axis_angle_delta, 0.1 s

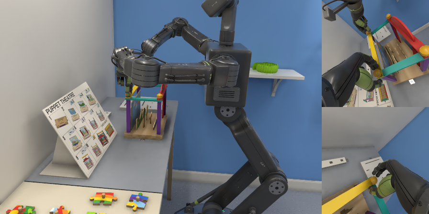R 457 -253 1028, 0 0 -100, 57 -82 0, 37, tips 15 21 124, 24 72 125, 6 73 125, -10 41 62, -22 39 57. L 458 18 1027, 0 0 -100, -13 99 0, 37, tips 15 -21 124, 24 -73 125, 7 -73 125, -10 -41 62, -22 -40 56. Base. Camera 166 1315 1413, 10 -94 -32, -99 -11 2

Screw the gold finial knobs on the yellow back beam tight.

right position: 0.0 -0.1 0.0; rotation: -0.02 -0.02 1.00 19.5; thumb: 0.0 -0.1 0.0; index: 0.0 0.0 0.0; middle: 0.0 0.1 0.0; ring: 0.0 0.0 0.2; little: 0.0 0.0 0.1
left position: -0.1 -0.1 0.1; rotation: -0.02 0.02 1.00 20.0; gripper: 3.7; thumb: 0.0 0.0 0.0; index: 0.0 -0.1 0.0; middle: 0.0 0.0 0.0; ring: 0.0 0.0 0.1; little: 0.0 0.0 0.1
base: 0.0 0.0 0.0
